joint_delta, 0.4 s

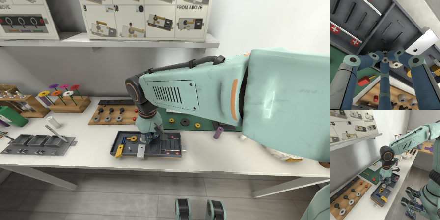R joints -43 4 100 -10 65 -54, 351 286 53, 0 2 -100, -18 98 2, 8, tips 0 -11 146, 10 6 146, -11 6 146. Torso joints 22. Base. Head 3 45. Camera 104 214 468, 70 3 -71, 5 -100 0

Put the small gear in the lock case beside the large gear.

R502504507499489500492t499510495i484494491m517491489 B500500500
